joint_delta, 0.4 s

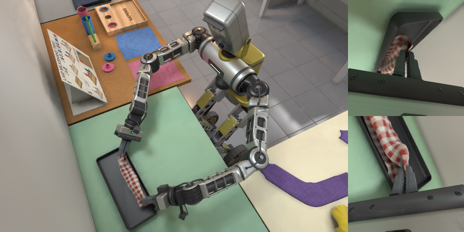R joints 84 4 -85 59 -126 40 -19, 676 95 52, 70 46 -54, 69 -26 67, 3. L joints 73 50 -62 60 -74 48 -92, 679 327 53, 69 -48 -54, 70 25 67, 6. Torso joints 235. Base. Camera 709 603 1022, -28 -48 -83, -85 53 -1

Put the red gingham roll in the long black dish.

R521447441363624427089497 L510419533366494527106494 B500500500
